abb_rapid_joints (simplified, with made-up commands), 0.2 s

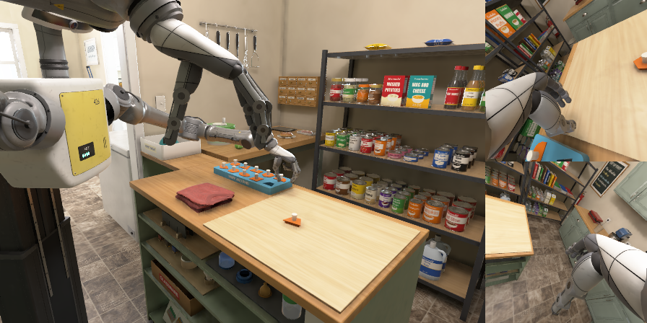R joints 1 123 13 123 100 -54 45, 532 -416 436, 0 0 -100, 100 0 0, 104, tips 9 -10 133, 25 112 135, 7 113 135, -11 113 131. L joints 41 56 -43 93 46 -57 34, 743 355 94, 5 1 -100, -99 16 -4, 38, tips 14 -24 134, 26 -77 136, 7 -77 136, -11 -44 71. Torso joints 810. Base. Camera 578 -809 515, -2 96 -28, 100 2 0
T_ROB_R: MoveAbsJ [1.3,123.5,13.5,123.3,100.5,-54.0,44.7], v10, fine, tool0;
T_ROB_R: g_MoveTo 103.7;
T_ROB_R: Set_thumb [8.8,-10.0,133.1];
T_ROB_R: Set_index [24.9,112.3,134.9];
T_ROB_R: Set_middle [6.5,112.7,135.3];
T_ROB_R: Set_ring [-11.4,113.1,131.3];
T_ROB_L: MoveAbsJ [41.3,55.7,-43.3,93.1,46.3,-56.6,33.8], v10, fine, tool0;
T_ROB_L: g_MoveTo 37.5;
T_ROB_L: Set_thumb [14.1,-23.7,134.3];
T_ROB_L: Set_index [25.9,-77.5,135.6];
T_ROB_L: Set_middle [6.6,-77.4,135.7];
T_ROB_L: Set_ring [-10.6,-43.7,71.3];
Set_torso [810.4];
Set_base [0.0,0.0,0.0];

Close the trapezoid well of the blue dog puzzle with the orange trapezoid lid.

T_ROB_R: MoveAbsJ [1.4,123.4,13.4,123.3,100.4,-54.1,44.7], v10, fine, tool0;
T_ROB_L: MoveAbsJ [43.0,50.2,-44.7,95.2,39.6,-62.7,41.9], v300, fine, tool0;
T_ROB_L: g_MoveTo 37.8;
T_ROB_L: Set_thumb [14.5,-23.0,134.3];
T_ROB_L: Set_index [25.9,-77.1,135.6];
T_ROB_L: Set_ring [-10.6,-43.9,71.7];
